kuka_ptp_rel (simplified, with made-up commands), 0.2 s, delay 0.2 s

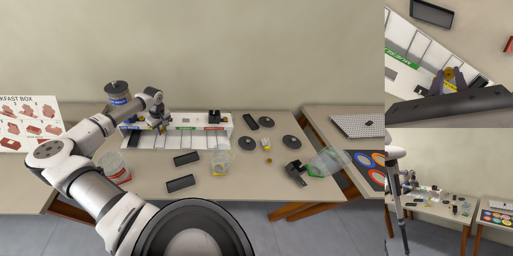R joints -67 90 98 97 91 82 101, 742 165 150, 1 0 -100, -75 67 -1, 25. Torso joints 665. Base. Head 1 49. Camera 248 1 734, 66 1 -75, 1 -100 0

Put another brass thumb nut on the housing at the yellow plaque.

PTP_REL {A1 4.97, A2 0.83, A3 -0.93, A4 -6.76, A5 -1.48, A6 1.38, A7 -5.97}
GRIP(17.0)
